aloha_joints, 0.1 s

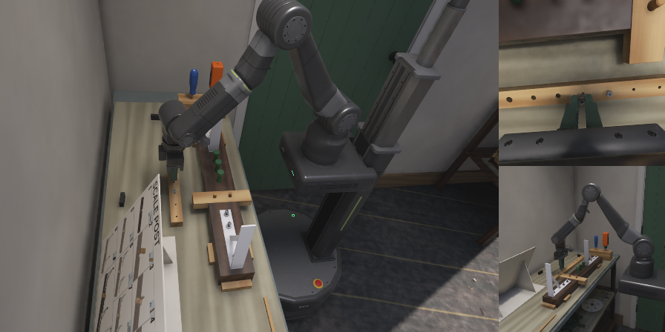R joints -15 50 83 0 47 15, 589 77 70, 0 0 -100, 0 100 0, 10. Torso joints 522. Base. Camera 645 829 871, -27 -67 -69, -96 21 17
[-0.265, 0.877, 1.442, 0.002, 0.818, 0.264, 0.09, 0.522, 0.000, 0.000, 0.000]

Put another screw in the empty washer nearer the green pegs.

[-0.208, 0.846, 1.431, 0.001, 0.862, 0.195, 0.00, 0.522, 0.000, 0.000, 0.000]
